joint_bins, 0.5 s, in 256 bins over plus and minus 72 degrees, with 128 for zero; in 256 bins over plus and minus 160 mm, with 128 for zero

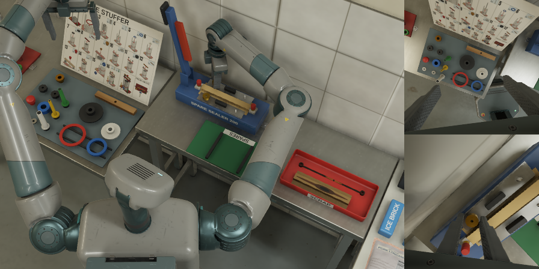R joints 93 32 -83 77 -89 97 -53, 717 -211 903, 2 4 -100, -99 -16 -3, 33. L joints 135 20 -125 55 -47 102 -153, 681 231 1192, 0 0 -100, 0 -100 0, 128. Torso joints 569. Base. Camera -488 -181 2447, 53 1 -85, 0 -100 -2

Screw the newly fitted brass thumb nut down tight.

127 128 129 128 127 129 24 65 128 128 128 128 128 128 128 255 128 128 128 128
